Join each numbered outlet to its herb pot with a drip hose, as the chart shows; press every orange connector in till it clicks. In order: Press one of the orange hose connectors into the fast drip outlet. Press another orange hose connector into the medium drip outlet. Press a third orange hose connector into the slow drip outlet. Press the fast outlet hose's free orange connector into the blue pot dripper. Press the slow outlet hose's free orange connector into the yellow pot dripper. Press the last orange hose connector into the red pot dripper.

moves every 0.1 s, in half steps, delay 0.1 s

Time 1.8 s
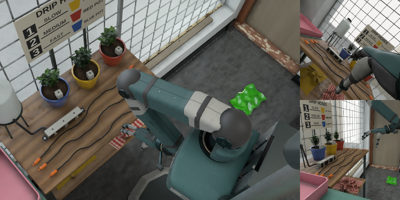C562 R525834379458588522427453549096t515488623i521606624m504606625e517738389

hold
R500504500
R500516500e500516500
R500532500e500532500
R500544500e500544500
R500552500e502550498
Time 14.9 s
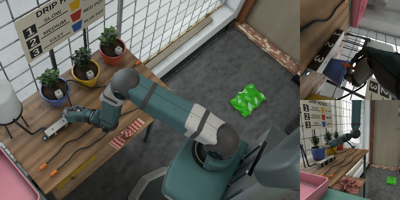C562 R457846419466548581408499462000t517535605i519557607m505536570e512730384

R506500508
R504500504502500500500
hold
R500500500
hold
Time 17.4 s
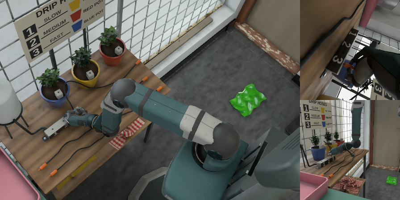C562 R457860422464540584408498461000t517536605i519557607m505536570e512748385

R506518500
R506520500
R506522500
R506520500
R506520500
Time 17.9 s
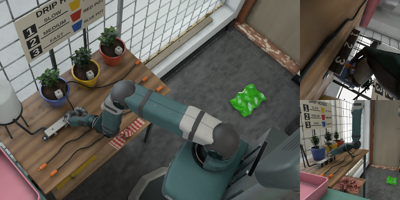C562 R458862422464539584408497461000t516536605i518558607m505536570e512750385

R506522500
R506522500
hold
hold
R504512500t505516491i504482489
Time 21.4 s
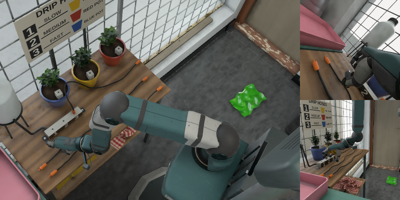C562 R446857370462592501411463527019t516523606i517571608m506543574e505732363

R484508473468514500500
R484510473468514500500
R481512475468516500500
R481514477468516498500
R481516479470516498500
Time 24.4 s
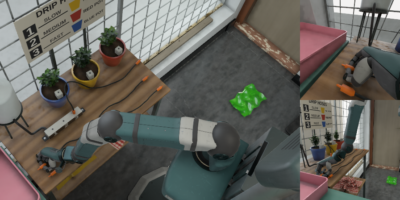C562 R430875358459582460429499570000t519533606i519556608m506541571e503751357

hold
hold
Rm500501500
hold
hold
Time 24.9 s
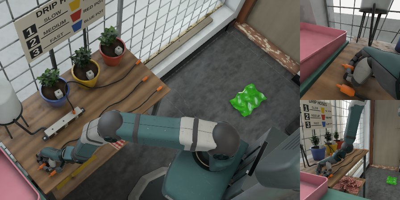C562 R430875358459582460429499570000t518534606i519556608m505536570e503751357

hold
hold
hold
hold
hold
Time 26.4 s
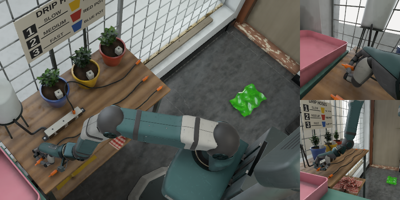C562 R427863361452582470424477561000t518534606i518556608m505537570e503744358

R487466513527488520500
R487466513527490518500
R489468515529490516500
R495472518531490514500
R499474520531492512500
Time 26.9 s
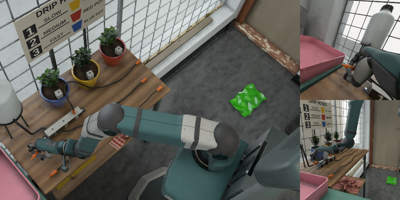C562 R424854366441580487424451542000t518534606i518556608m505537570e503743360

R501478522532492508500
R503480524534494504500
R506482526534494502500
R510484529534494498500
R512488529534494496500
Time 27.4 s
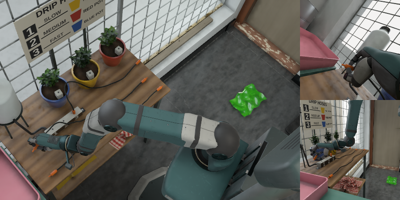C562 R425848374439579509424438519000t518534606i518556608m505537570e504740363

R514492529534496494500
R516492531535496492500
R518494533533496490500
R522498533533496486500
R522498533533496486500
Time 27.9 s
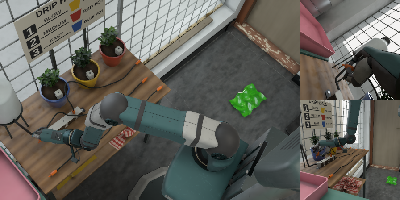C562 R430847383445577532418443496000t518534606i518556608m505537570e505736366

R522498535531496486500
R522500535531496484500
R524500533531494484500
R524498535531494484500
R524500537531494482500
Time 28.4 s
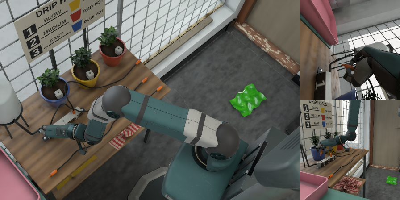C562 R437846393453572552412460476000t518534606i518556608m505537570e507732370

R522502535529494482500
R522500535529494484500
R524500535529494484500
R524500533527494484500
R520500533525494483500
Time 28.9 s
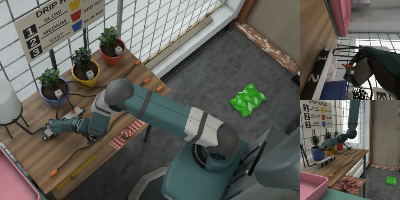C562 R443846403460562568409483462000t518534606i518556608m505537570e508729374

R516500529521494485500
R515500523517496489500
R513500517512496493500
R509500513510498495500
R506500508
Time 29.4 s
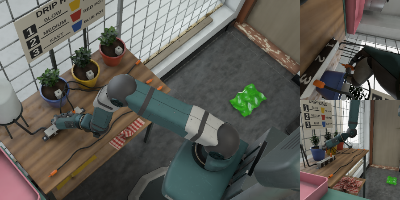C562 R447846409463555575410498457000t518534606i518556608m505537570e510728377

hold
R500500500500500498500
R500500500
hold
hold
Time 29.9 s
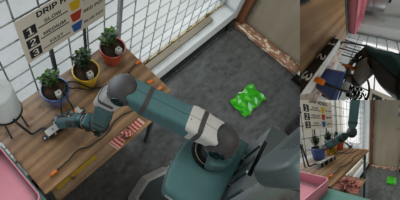C562 R447846409463555575410499456000t518534606i518556608m505537570e510728377

R498516502502500502500
R498530506504500504500
R498536506506500504500
R498536504506500504500
R498532502
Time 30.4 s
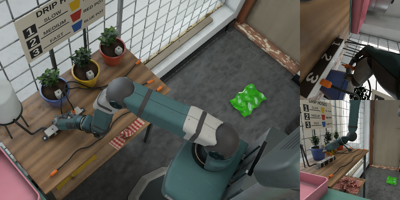C562 R447853411461551577410498456000t518534606i518556608m505537570e509737378

R498526502502500502500
R500522500
R500516500
R500514500
R500512500
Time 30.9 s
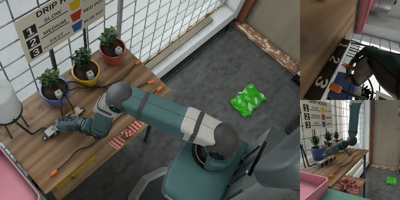C562 R446859411461550577410497456000t518534606i518556608m505537570e509743378

R502514500
R502516500
hold
R502508500
hold
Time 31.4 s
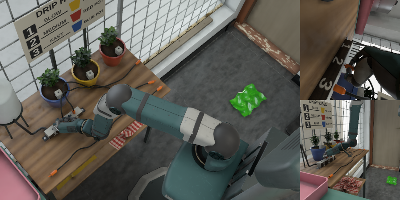C562 R446861411461550577410497456000t517535606i518556608m505537570e509745378

hold
R504510500
R504516500
R504520500
R506522500
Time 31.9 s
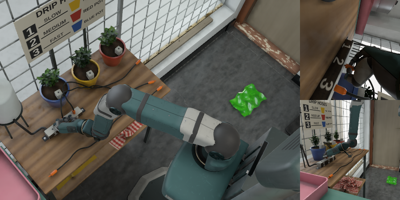C562 R447862411461550577410497456000t516535606i518557608m505537570e509746378

R506524500
R506520500
R508522500
R506524502
R506524502
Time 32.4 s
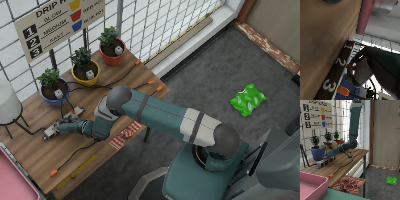C562 R447863411460550577410496456000t515536605i518558608m505537570e509748378

hold
hold
R504514500t504512494i503487493
R502508500t501500500i500499500
R502504500t500498500i500502500
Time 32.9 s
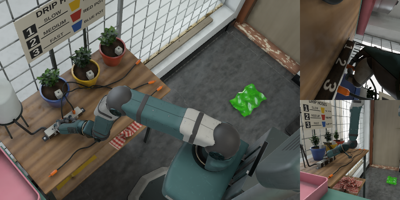C562 R447863411461550577410497456000t514536605i518558609m505537570e509748378

R500500500t500495500i500503500
R500496498t500490500i499510499m500502501
R504492494t501486501i499513498m501504503
R511486479500496500500t502492502i499509499m501504502
R520482463500494500500t502498501i499503500m500504502
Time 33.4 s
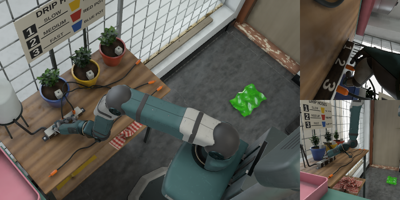C562 R448862408460551576411497455019t515522606i517572607m506540573e508745377

R527478447496494502500i500499500
R528474438490496503500m500502501
R521478441478500505500
R513486449470506506500
R506492458465508508500
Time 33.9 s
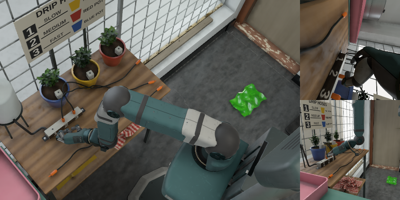C562 R454856393457560568411487455018t516523606i517571607m506543574e506737371

R502496464465510508500
R500498466466512506500
R502498468464512506500
R502498468464512506500
R500498468466512504500
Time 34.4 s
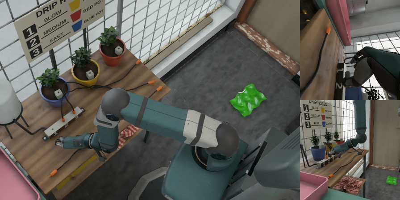C562 R455856383459577549409469473018t516523606i517571607m506543574e505734367

R500498468466512504500
R502498468466512504500
R502498468466512504500
R502498468466512504500
R500500470466514504500
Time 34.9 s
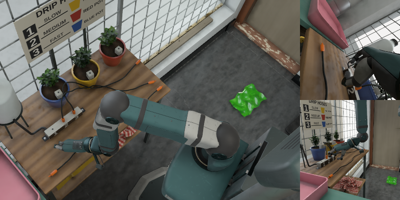C562 R455856373461588526408460496018t516523606i517571607m506543574e505732364

R500502470466514504500
R498502470466514504500
R498504470466514502500
R498504472466514502500
R496506474468514502500
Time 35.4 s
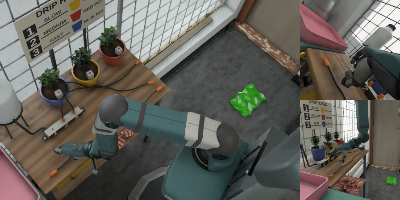C562 R455857364460592502411460522018t516523606i517571607m506543574e504732360

R496508474468514502500
R494508474466516502500
R491510475466516502500
R491512477466516500500
R491514477468516500500
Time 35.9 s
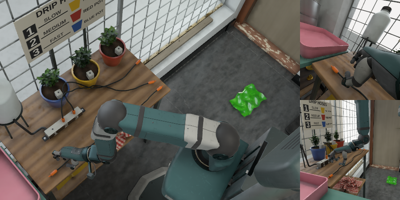C562 R452859357457588479417471547018t516523606i517571607m506543574e503735357

R487516479468516500500
R487518481468516500500
R485518485470516500500
R487518487474514500500
R489516489480512501500
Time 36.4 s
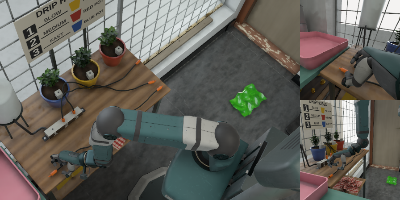C562 R448864351452579461425487565018t516523606i517571607m506543574e503740354

R492512494484508499500
R494508496488506499500
hold
hold
R500500500500500500500
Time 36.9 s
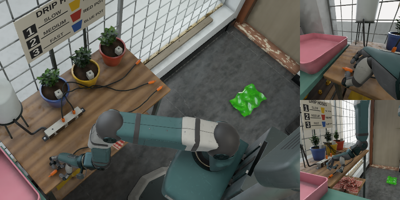C562 R447866349450575457429493570018t516523606i517571607m506543574e503743354

hold
hold
hold
R488518505t501504500i501495500
R475534509500502500500
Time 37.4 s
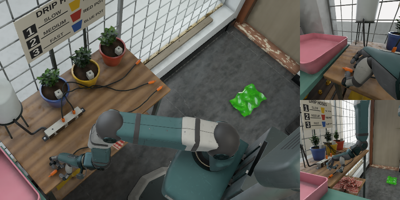C562 R446867350450575457429493570017t517524606i517569607m506543574e503744354

R479536509498502500500i501495500
R490530505t500502500i500495500
R496522504t500502500i500495500
R500516504t500502500i500495500
R500510502t500503500i500495500
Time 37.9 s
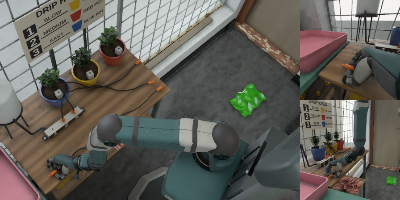C562 R443874351449575457429493571008t518529606i518561608m506543573e503752354

Rt499504500i500495500
Rt499504500i501495500
Rt499504500i500501500
Rt499500500i500499499
Rt500509496i502490494m500501500
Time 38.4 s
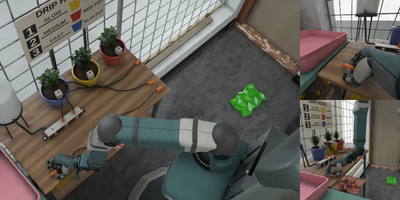C562 R442875351450575457429493571003t519532606i518559608m506543573e503752354

Rt501518490i504481488m500500497
R502504500t502524486i505477484m500500497
Rm499490497
Ri505478484m499491498
Rm499495500
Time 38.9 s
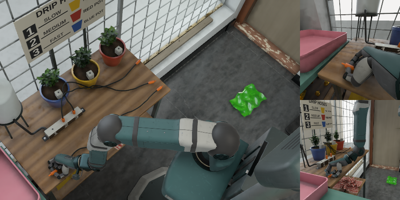C562 R443875351450575457429493571000t520535605i519556607m506536570e503752354

hold
Rt501522486
hold
hold
hold
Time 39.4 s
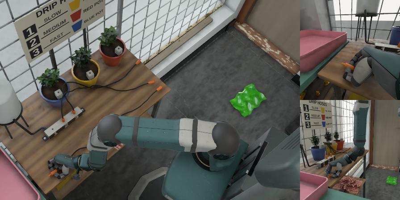C562 R443875351450575457429493571000t520535606i519556607m505536570e503752354

hold
hold
hold
R498482502504498502500
R496464506508496502500
